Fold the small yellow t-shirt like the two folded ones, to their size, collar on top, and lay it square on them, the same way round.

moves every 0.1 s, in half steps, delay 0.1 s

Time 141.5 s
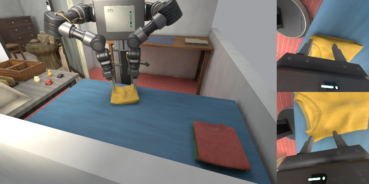C533 R457621451519598499507498400064e390523449 L492621454498600497507497400065e540511454

R502520500 L500522500e504532499
R502518501 L500520500e510532500
R502518500500500502500 L502518500e511532502
R502518501 L500516500e504522501
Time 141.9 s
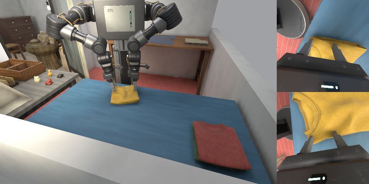C533 R457625451518598498507497400064e391526449 L492625454498600497507497400065e540517454

R500514500500500502500 L500512500
R500510500 L500512500
R500510500 L500512502
R500506500 L500508500
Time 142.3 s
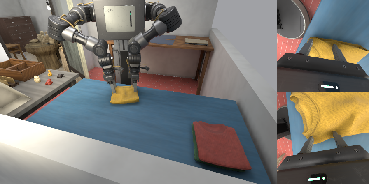C533 R457627451517599499507497400064e393528449 L492628454498600497507497400065e541520454

R500506502
L500504500
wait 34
R500504498498500500497 L501504498498500500497
R501504496496500499494 L501504496498500500504
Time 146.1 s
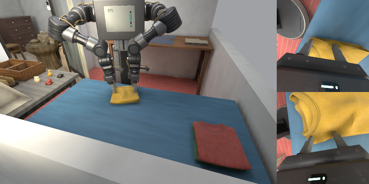C533 R457628452517599499507497400064e393529449 L492628454498600497507497400065e541521454

R501504496 L501504496
R501504494498500500496 L501504494498500499490
L501504494
R501504494500500500495 L502504491500500500490
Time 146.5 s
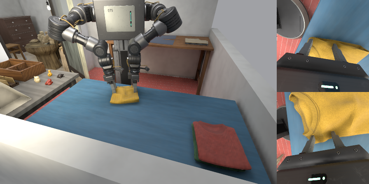C533 R457628451517598497507495400055e393529449 L492628454498600496507497400060e541521454

R500504492 L502504493500500500500
R500504492500500500496 L502504493500500500495
R500504492 L501504494
R501504494500500500496 L501504494500498500496
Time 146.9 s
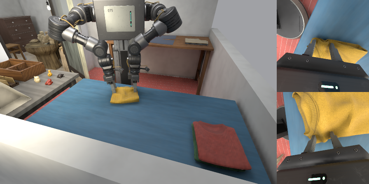C533 R457628450517599497508496400046e393529449 L492628453498600496507496400046e541521454

R500504492 L500504492
R500504492500500500495 L502504493500500500495
R500504492 L502504493
R501504494 L502504493
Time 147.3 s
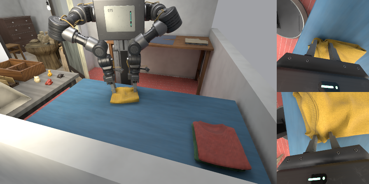C533 R457628449517599497508496400038e393529449 L492628451498600496507496400038e541521454

hold
hold
hold
R501504496498502500496 L501504496500500498496
R501504494498502500492 L501504494500500498492
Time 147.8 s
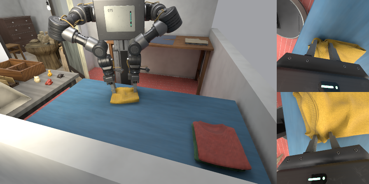C533 R457628448517599497508496400038e393529449 L492628451498600496507497400038e541521454

R500504492 L501504494
R500504492500500500490 L502504493500498500490
R501504494 L502504493
R501504494500500500496 L502504493500500500495
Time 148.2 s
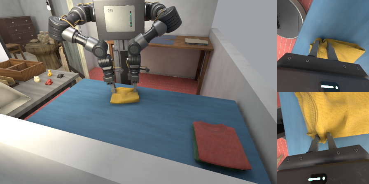C533 R457628447517599497507495400026e393528449 L492628450499600496507496400027e540520454

R501504494 L502504493
R501504494500500500495 L502506493500500500494
R501504494 L502506493
R500504492500500500495 L502506493500500500494
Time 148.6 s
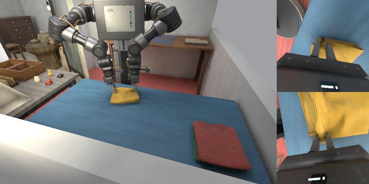C533 R457628447517599497507496400019e393528449 L492628449498600496507496400020e541520454

R500504492 L502506493
R500504492 L502506493
R501504494
hold
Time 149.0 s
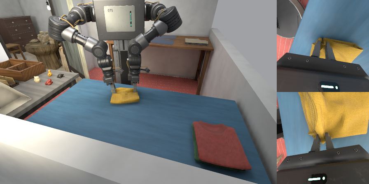C533 R458628446517598497507496400016e393528449 L492628448498600496507496400016e541520454

hold
R500504498500500500493 L501506498500498498493
R499504496
R499504496500500500493 L501506498500500500493
L503506497500500500500
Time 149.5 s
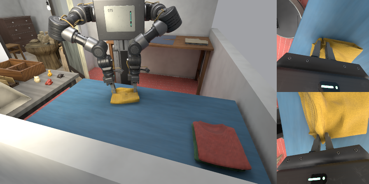C533 R458628445517598497508495400013e393528449 L492628448499600496507496400014e540520454

L503506497
R500506500500502502496 L501506498500500500495
R500506498500502502490 L501506498500500500490
hold
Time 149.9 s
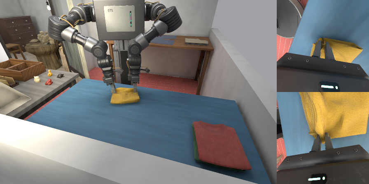C533 R458628445517598497507495400013e393528449 L492628448498600496507496400013e541520454

R500504498500500500500 L504506499500500498494
R500504500500500500494 L502506500500500498494
R500506500500500500494 L501506498500500498494
R500506500500500500494
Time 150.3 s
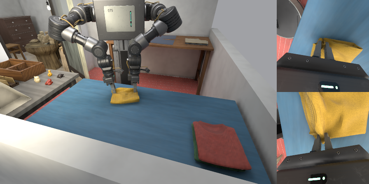C533 R458628445517598497507495400011e393528449 L492628448498600496507496400012e541520454

hold
hold
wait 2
R500498500 L504498499
R500490498e501482498 L503490497
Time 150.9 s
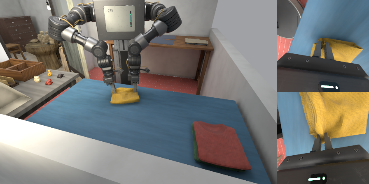C533 R458628445517598496507495400011e393528449 L492628448499600496507496400012e540520454

R499480496e501480498 L503480495
R501472494e500476498 L503470495498498499500
R501462494498500499500e489470498 L502462493495498497500
R500456490495500497500 L500458490
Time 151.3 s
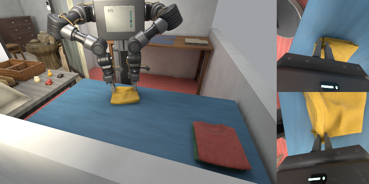C533 R458624444517598497507495400011e393525449 L492624447499600495507495400011e541518454

R499454486493500496500 L501454485495500497500
R500450482493500496500 L502450483493500496500
R501450479493500496500 L501450479491500496500
R503450479493500498500 L501450479493500496500
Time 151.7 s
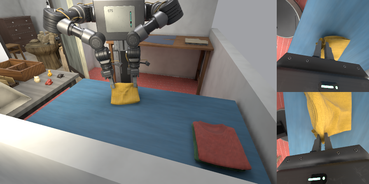C533 R458615441520598492507491401011e390519449 L492615444501600491507491401011e541511454

R503454477493500498500 L503452477493500496500
R503458477493500498500 L503456477
R501464479493500498500 L503464479495498497500
R500470484495500497500 L502472483495498497500
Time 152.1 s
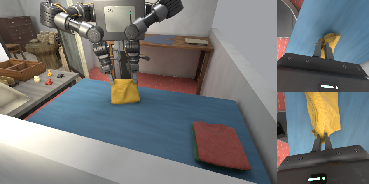C533 R458606437522597488507486401011e388513449 L493606440503599487507487401011e540504455

R500482490 L500484492
hold
hold
L502500500
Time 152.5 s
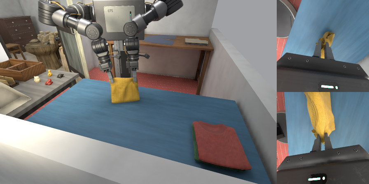C533 R458603435523596487507485401011e387511449 L493603438505599485507485401011e539501455

hold
hold
hold
hold
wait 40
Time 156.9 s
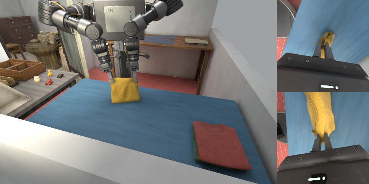C533 R458603435523597487507485401011e387511449 L493603438504599485507485401011e540501455

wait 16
R491484498498504499500 L490484494498504499500
R480468495496506499500 L480468486496506499500
R467452492494510499500e471458509 L468452479494510499500
R460446489492512500500 L461446475492512500500
R456442488492516500500 L456442472492514500500
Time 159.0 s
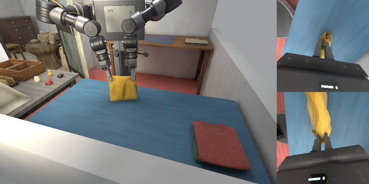C533 R455599434523596484504483402011e384507450 L490599436504598483504483402011e537497456

R454442487492516500500 L453442468492516500500e466456510
R451446485492516502500 L453446466492516500500e464460511
R451452485492516502500 L450452465490516500500
R451460485492518502500 L448460465490516502500
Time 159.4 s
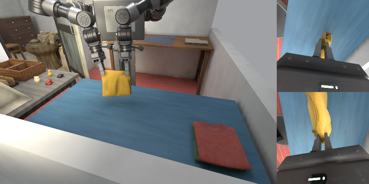C533 R447588432521595477494478403011e376499453 L481588430502597478494478403011e531489457

R453468485492518500500 L451470467492518502500
R455478486492516502500 L453478468492516502500
R460484487492514502500 L458484471492514500500
R467490490494512501500 L463488476492512502500
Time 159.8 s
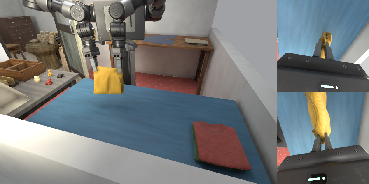C533 R438581429517594470484473405011e369494456 L472582423499596473484473405011e524487459

R471492493494510501500 L471492480494510501500
R483494496496508501500 L483494488
L493498496
hold
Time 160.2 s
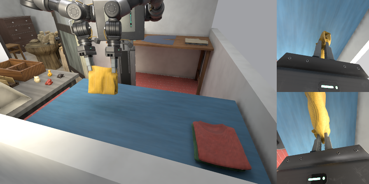C533 R432580428514593466478469407011e366493458 L466580420496595470478470407011e520487459

hold
L502500500498502500500
B500500504
B500500514
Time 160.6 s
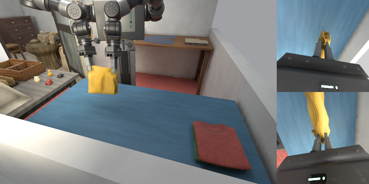C533 R432580428514593465477469408011e366493458 L466580419496595469478469407011e520487459

B500500527
R504500501 B500500539
L506500501 B500500550
B500500560
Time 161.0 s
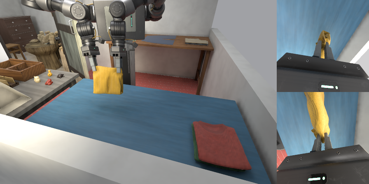C533 R441580426516593466483469406011e373493452 L475580420498595469483469406011e527487463

R502498500 B500500567
R502498500 L502498501 B500500574
R502498501500498500500 L502498501500498500500 B500500579
R502500501 B500500582
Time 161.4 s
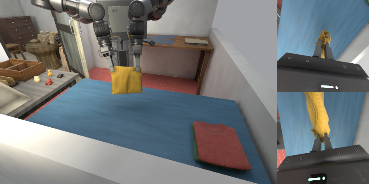C533 R467580424522593470501469405011e396493437 L502580424504595469501469405011e545486476

B500500583
B500500582
B500500580
B500500574
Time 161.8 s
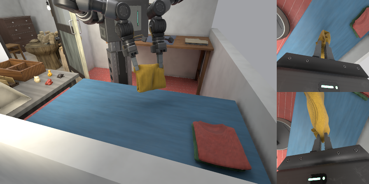C533 R500580428529593476524469408011e427493424 L534580437511595471524469408011e563486497

B500500568
B500500560
B500500551
B500500540
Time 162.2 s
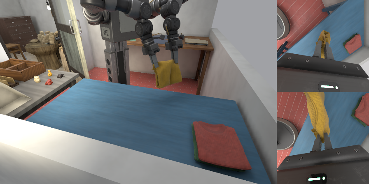C533 R526580438533593482541469414010e456493419 L557580453516595474541469414011e574486518

R496498499 L498500499 B500500528
B500500517
R495500497 L495500497 B502500505
B511500500
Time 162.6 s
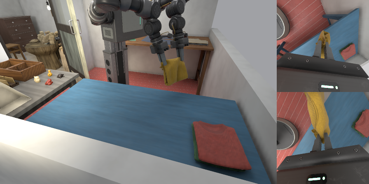C533 R537580444534593485549469418010e468493419 L567580462519595475549469418011e578487528

B525500499
B539500499
B550500499
B559500500
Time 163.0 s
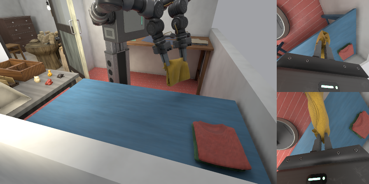C533 R542579438535593485549469418010e474493413 L571579456519595475549468419011e583486522

B564500500
B565500500
B563500499
B558500500
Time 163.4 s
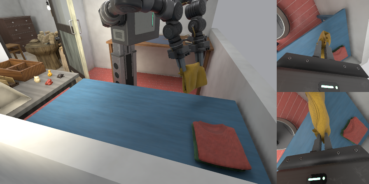C533 R561580420534593485549469418010e493493396 L591580438519595475549469418011e602487504

B550500500
B540500500
R497496503 B526500500
B512500499
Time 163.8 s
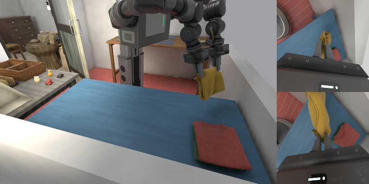C533 R577580405534593486549470418010e508493381 L607580423518595476549470418011e617487490

B505500493
B504500481
R496498501 L496496501 B509500466
R499504494500500500500 L501502494 B514499451
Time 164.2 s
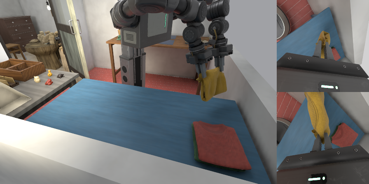C533 R577579402534593484547469417010e508493378 L607579419518595474547469417011e619487485

R498504492 L500504492 B518499439
L499502494 B520499431
B522499426
B523498423
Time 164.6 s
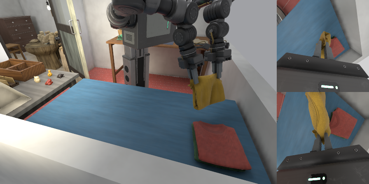C533 R560580386531593479533469411010e489493375 L593580398514595472533469411011e616487462

L498498500500502500500 B523498421
B521498426
R498500499500502500500 B519499436
L501498504 B516499445
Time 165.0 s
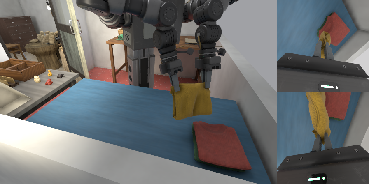C533 R535580371526593473513469406010e463493376 L569580376507595470512469406011e606487433

B513499456
R503498503 L505498505 B509499470
R502500501 B504500486
R506500501 L505500503
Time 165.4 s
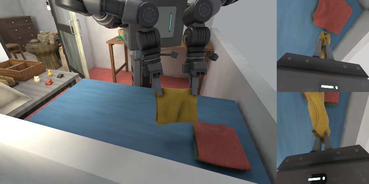C533 R518580365522593470500469405010e447493379 L553580365503595469500469405011e597487416

L505498503
hold
hold
hold
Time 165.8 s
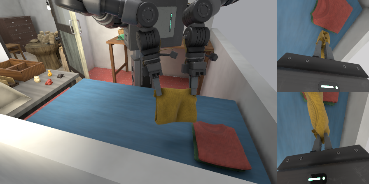C533 R519579365521593469499469405010e448493379 L553580365503595469499469405011e597487416

hold
hold
hold
hold
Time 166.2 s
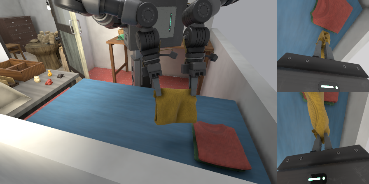C533 R518580365521593469499469405010e448493379 L553580365503595469499469405011e597487416

hold
hold
hold
R505498497 L507498496
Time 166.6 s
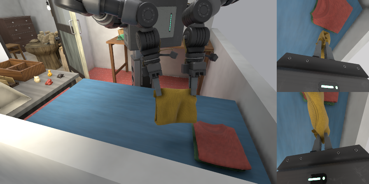C533 R518580365521593469499469405010e448493379 L553580365503595469499469405011e597487416

R512498491498502500500 L514498488498502500500
R519498485498504500500 L520498481496504501500
R524500482496506501500 L523500476496506501500
R530498478496506501500 L528500473494506501500
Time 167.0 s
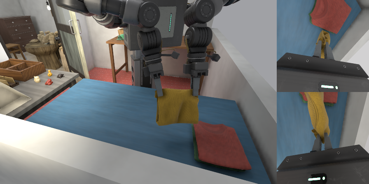C533 R520580363521593469499468405010e450493379 L555580363503595468499468405011e598487416

R534498477494506501500 L534500469494506499500
R537498473494508501500 L537498464494508499500
R540500472492508502500 L540500461494510501500
R541502467492510502500 L543500459492510502500
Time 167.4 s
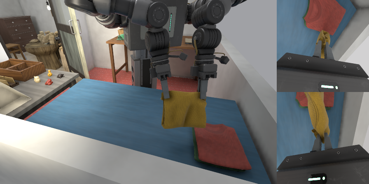C533 R526579359519592465495465406010e457493378 L561580357501594465495465406011e603488416

R545502466492510502500 L547502456492510502500
R547504466492510502500 L546502454492510502500
R549504465492510500500 L548504453492510502500
R549506463492510500500 L548506451492510502500
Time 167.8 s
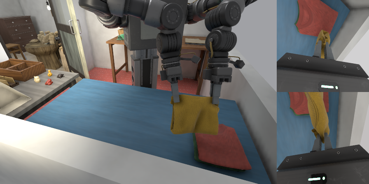C533 R535580352515590460490461408010e468495378 L569580349497592461490461408011e609490417

R550508461492510502500e566508509 L548508451492510502500
R549510463492510502500e569506512 L546510454492510502500
R547510466492510502500e567512513 L546510454492510502500
R546510468492510502500 L545512456493510504500
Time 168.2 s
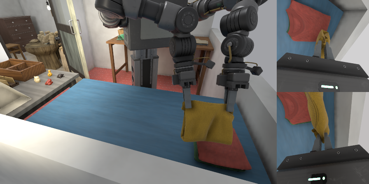C533 R544582345511589455485457411010e481496379 L578582339494590458485457411011e613494417

R544510469494510501500 L541512459492508502500
R540512470494508501500 L538510462492508502500
R537512473494508501500 L535510465494508501500
R531510476494506501500 L532510470495506503500
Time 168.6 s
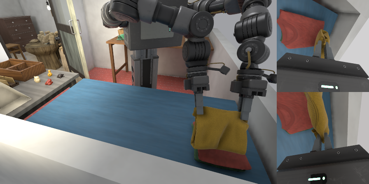C533 R552584339507587451480454414010e492500382 L586584332490588454480453414011e616499417

R526508481494506501500 L527508475494506501500
R521506485 L520508481
R518508487496504501500 L514506482496504501500
R510516491 L508516490
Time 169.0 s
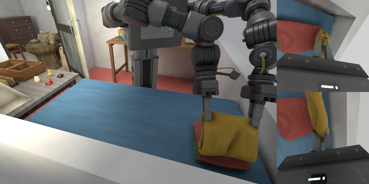C533 R558586335505586449478451416010e500504385 L592586326487587452478450416011e617503416

R504530501 L504530499
R501538506 L501538506
R501538512 L503538512
R504534517502500500500 L504536517502502500500
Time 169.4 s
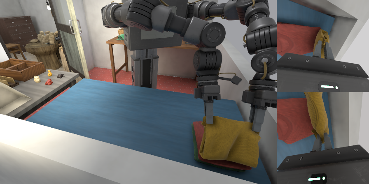C533 R559591335504585448477450416010e503508385 L593591325486586452478450417011e617507416

R508532525504500499500 L508532525504500499500
R510532531508500498500 L510530531508500498500
R510532534511500495500 L510532534511500495500
R510534534515500494500e502512500 L510534534513500495500
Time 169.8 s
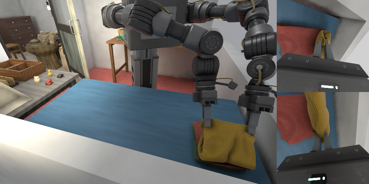C533 R561597338504586450477452415010e504512385 L594597330486588454477452415011e619509416

R510534533516500496500e502516501 L510536533517500496500
R510536531517500496500e500520500 L510536531517500496500
R509536529519500495500e497526497 L511536528519500495500
R507534521519500495500e500524498 L508534523517500494500
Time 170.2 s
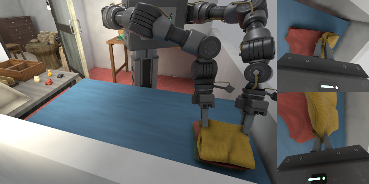C533 R563604345507591459476461411010e504515385 L596604336489592463476462411011e618511416

R504534517517500496500e500526498 L505532519517500494500
R503522512511500495500e497518497 L503522512511500495500
Re497504497 L503508505
hold
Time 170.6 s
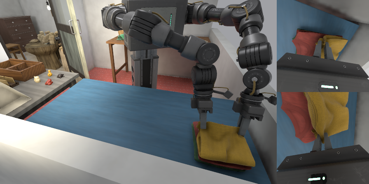C533 R564610348509595469476472407010e504520385 L597610339492596473476472407011e614515414

hold
hold
hold
hold
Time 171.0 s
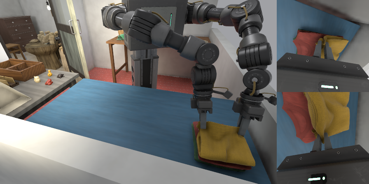C533 R564610348510595469475472407010e503519385 L597610340493596473476472407011e613515414

hold
hold
R499512504506500499500 L501512506506500499500
R500524508512500497500 L501524512512500497500
R499532513516500496500 L499534515516500496500
